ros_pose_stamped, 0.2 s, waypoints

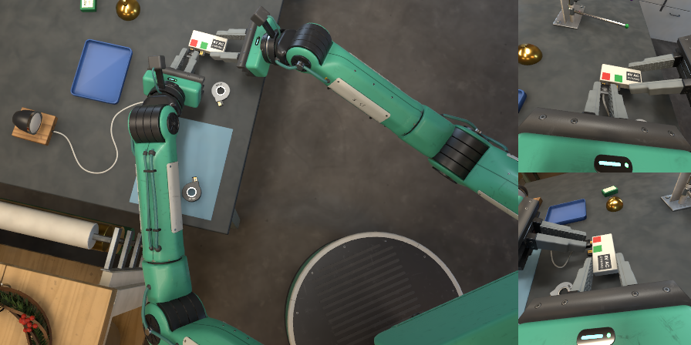R 767 173 928, 55 68 -48, 78 -63 1, 37. L 768 242 931, 68 -53 -50, -62 -79 0, 14. Camera 323 272 1933, 16 -7 -98, -39 -92 0
right_pose: {position: {x: 0.7675, y: 0.1726, z: 0.9277}, orientation: {x: -0.774, y: -0.374, z: -0.463, w: 0.217}}
right_gripper: {position: 0.0368}
left_pose: {position: {x: 0.7684, y: 0.2416, z: 0.9311}, orientation: {x: 0.818, y: -0.282, z: 0.474, w: 0.162}}
left_gripper: {position: 0.0140}

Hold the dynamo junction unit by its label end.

right_pose: {position: {x: 0.7631, y: 0.1772, z: 0.9276}, orientation: {x: -0.769, y: -0.383, z: -0.458, w: 0.226}}
right_gripper: {position: 0.0270}
left_pose: {position: {x: 0.7773, y: 0.2330, z: 0.9315}, orientation: {x: 0.812, y: -0.286, z: 0.480, w: 0.166}}
left_gripper: {position: 0.0000}
